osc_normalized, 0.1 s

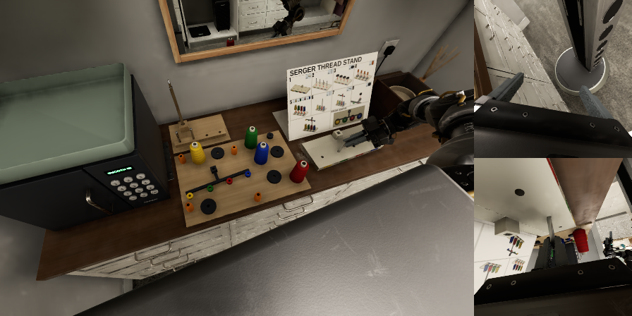R 398 -620 984, 22 76 -61, -96 28 -1, 9. L 123 202 909, -9 -66 -75, -57 65 -51, 110. Base. Head -22 57. Camera 115 -26 1620, 50 -20 -84, -37 -93 0

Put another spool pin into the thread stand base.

[0.001, 0.002, -0.002, 0.003, -0.003, -0.001, 0.64, 0.000, 0.000, 0.000, 0.000, 0.000, 0.000, -1.00, 0.000, 0.000, 0.000, 0.000, 0.000]
